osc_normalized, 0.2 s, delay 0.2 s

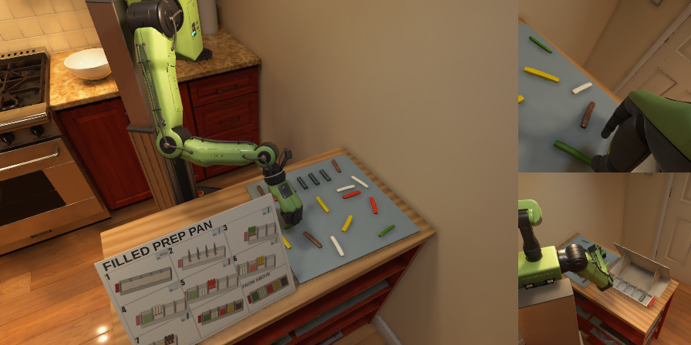R 502 -415 68, 1 -1 -100, 68 -73 1, 16, tips 15 25 124, 15 68 126, 7 44 74, -10 40 66. Base. Camera 508 -1004 830, -12 71 -69, 99 16 -1

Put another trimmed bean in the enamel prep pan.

[-0.005, 0.009, -0.097, 0.004, 0.008, 0.006, 0.67, 0.000, 0.000, 0.000, 0.000, 0.000, 0.000, 0.000, 0.000, 0.000, 0.000, 0.000, 0.000, 0.000, 0.000, 0.000]
